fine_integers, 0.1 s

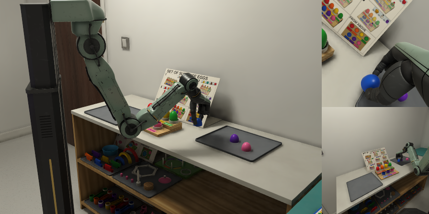R 600 104 860, 1 -1 -100, 78 63 1, 20, tips 20 28 149, 21 80 150, 8 54 76, -14 52 68. Camera 45 -1455 1468, 21 93 -31, 97 -23 -1
60047,10369,86045,13467,28246,3,2012,1962,2776,14873,2071,7990,14998,834,5406,7583,-1353,5153,6763

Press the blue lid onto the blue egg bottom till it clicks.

54819,13812,86230,13449,28408,-5,511,2169,4597,14464,2302,6391,14538,838,5328,7647,-1349,5070,6817
